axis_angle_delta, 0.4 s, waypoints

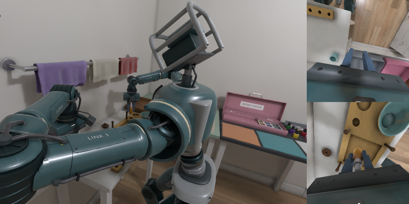R 425 -289 136, 0 1 -100, -83 -56 0, 27. L 350 270 206, 1 0 -100, 0 100 0, 30. Base. Camera -58 582 586, 32 -88 -36, -92 -38 10

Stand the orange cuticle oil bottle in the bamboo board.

right position: 3.3 -7.1 -1.9; rotation: 0.00 0.02 -1.00 11.5; gripper: 2.3
left position: 0.0 0.0 0.0
base: 0.0 0.0 0.0
